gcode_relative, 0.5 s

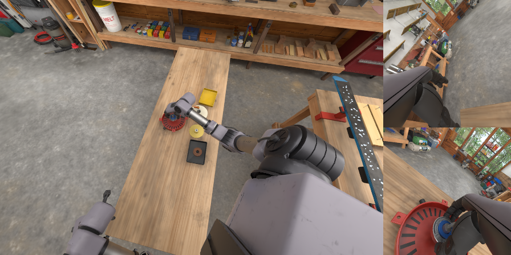R 540 -341 52, 0 0 -100, 92 39 0, 51, tips 15 14 124, 24 80 125, 5 79 125, -12 43 56, -28 40 51. L 451 295 159, -10 21 -97, -69 -72 -9, 96, tips 15 12 123, 26 -105 124, 5 -106 125, -16 -106 122, -40 -102 103. Base. Camera 193 -50 831, 23 -34 -91, -83 -55 0

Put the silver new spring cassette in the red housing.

T1 G91 G1 X0.4 Y0.1 Z-30.6 A0.0 B0.0 C0.0 S35.9
T1 M100 (thumb) -0.9 -1.0 0.1
